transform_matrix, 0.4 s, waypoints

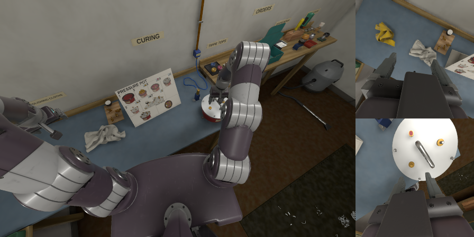R 471 -351 196, 3 -1 -100, -19 -98 1, 55. L 370 458 388, 38 34 -86, 55 -83 -9, 94. Base. Camera 8 -13 882, 49 -10 -87, -20 -98 0
right matrix: 0.981 -0.191 0.030 0.471 -0.191 -0.981 -0.011 -0.351 0.032 0.005 -0.999 0.196; gripper: 0.055
left matrix: 0.746 0.549 0.378 0.370 0.438 -0.831 0.343 0.458 0.502 -0.090 -0.860 0.388; gripper: 0.094
base: 0.000 0.000 0.000

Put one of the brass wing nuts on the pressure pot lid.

right matrix: 0.775 -0.629 0.057 0.423 -0.629 -0.777 -0.021 -0.288 0.058 -0.020 -0.998 0.187
left matrix: 0.739 0.550 0.389 0.376 0.448 -0.833 0.326 0.453 0.503 -0.067 -0.862 0.388
